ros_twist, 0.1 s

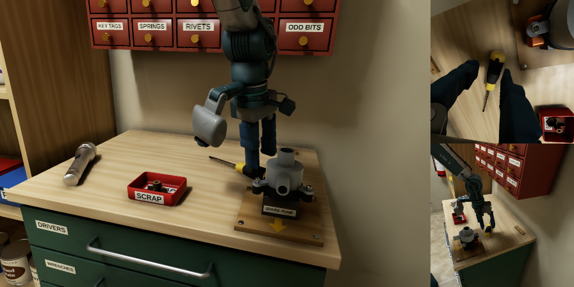R 532 -468 54, 10 -14 -99, -60 78 -17, 45. Camera 15 -307 284, 93 -13 -34, -13 -99 3

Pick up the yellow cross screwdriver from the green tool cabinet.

twist: {linear: {x: 0.010, y: -0.017, z: -0.110}, angular: {x: 0.00, y: 0.00, z: 0.00}}
gripper: {position: 0.045}
